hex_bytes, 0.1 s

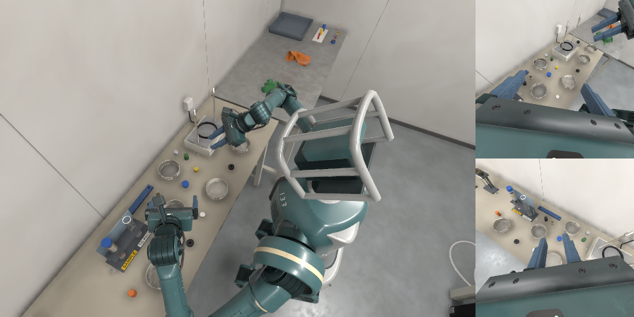R -60 702 583, -75 66 -6, -26 -21 94, 31. L -162 693 341, -10 52 85, 99 6 8, 110. Base. Camera 1085, 3 81 59, 100 -4 0

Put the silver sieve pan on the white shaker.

7C97649038307D3828B8D800800800800800800000800800800
